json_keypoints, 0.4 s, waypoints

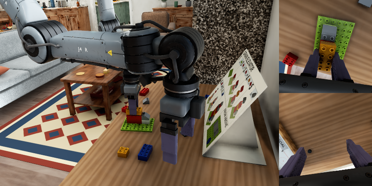R 601 -240 957, 0 0 -100, 0 100 0, 94. L 288 65 816, 0 0 -100, 35 -94 0, 30. Base. Camera 743 -628 1266, -48 78 -41, 86 50 -5
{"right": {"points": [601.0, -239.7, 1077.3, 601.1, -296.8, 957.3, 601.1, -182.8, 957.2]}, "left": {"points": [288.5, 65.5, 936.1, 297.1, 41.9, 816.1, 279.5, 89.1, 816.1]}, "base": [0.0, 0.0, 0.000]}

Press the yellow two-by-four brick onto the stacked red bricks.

{"right": {"points": [600.5, -239.7, 1077.9, 600.5, -296.8, 958.0, 600.5, -182.8, 957.9]}, "left": {"points": [288.4, 66.8, 938.3, 291.8, 57.0, 818.3, 284.8, 75.8, 818.3]}}
